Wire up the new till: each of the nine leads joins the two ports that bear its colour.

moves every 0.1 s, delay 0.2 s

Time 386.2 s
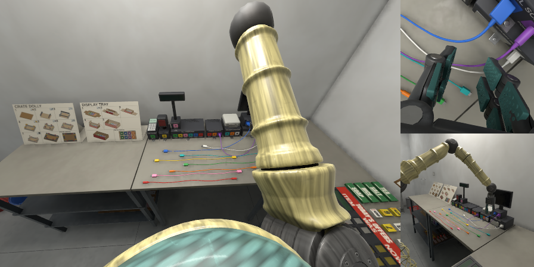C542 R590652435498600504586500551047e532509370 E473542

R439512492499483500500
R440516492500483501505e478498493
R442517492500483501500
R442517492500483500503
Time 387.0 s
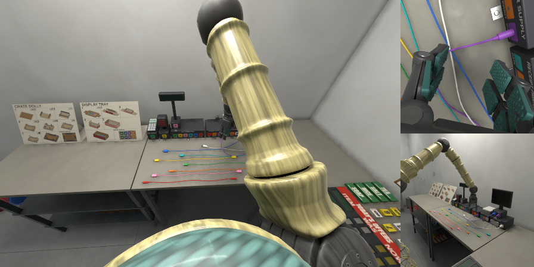C542 R540664428496600502551500586060e512507364 E473542

R450517493500485500500e478510498
R463517495500488500500e483511500
R478517497500492501500e494511504
R491513498500496501500e501509506
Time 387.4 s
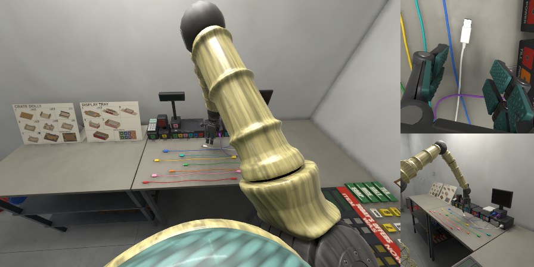C542 R516673425496600501528500596060e500513363 E473542

R498506500
hold
R500499499500500500500
hold
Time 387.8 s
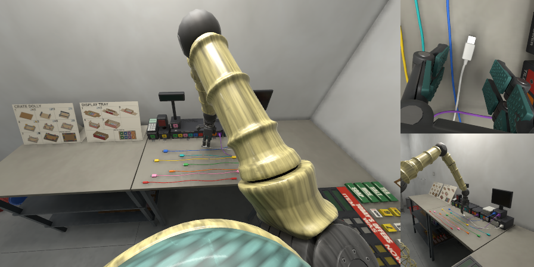C542 R513676424495600501524501597060e499515364 E473542

R501503500500497500464
R501509501500493500500
R501516502500490500500
R501522501500488500500
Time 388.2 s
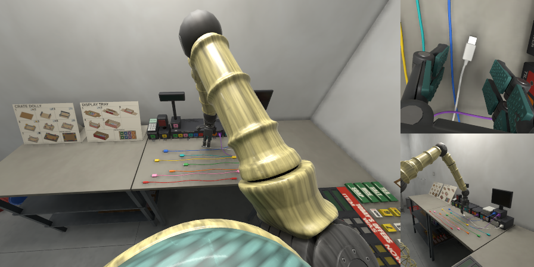C542 R514678424495600500519501598048e501516365 E473542

R500522500500489500500
R500518500
R500511500
hold
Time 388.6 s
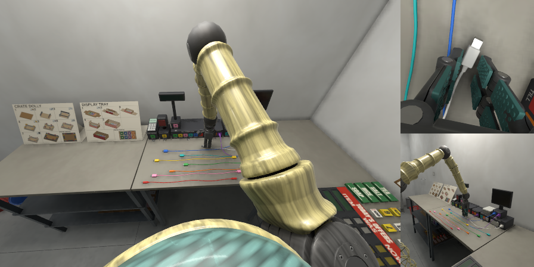C542 R514686425495600499505501600024e505521369 E473542

R499500499
R500500499500500500476
hold
R500500500
